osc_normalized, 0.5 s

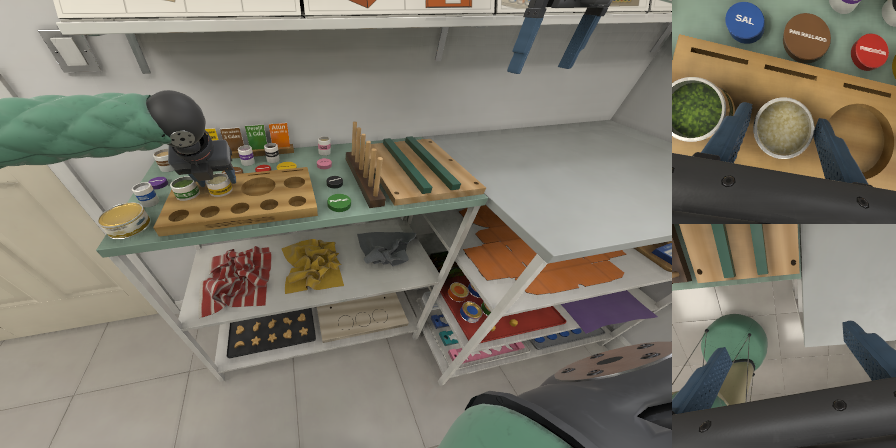R 505 -542 309, 0 0 -100, 0 -100 0, 110. L 744 60 59, 50 -7 -87, -14 -99 0, 62. Base. Camera 138 -31 398, 70 -25 -67, -34 -94 0

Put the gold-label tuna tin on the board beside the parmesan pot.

[-0.001, -0.003, -0.001, 0.000, 0.000, 0.000, -1.00, -0.057, 0.278, 0.219, 0.015, 0.170, -0.001, -0.34, 0.000, 0.000, 0.000]
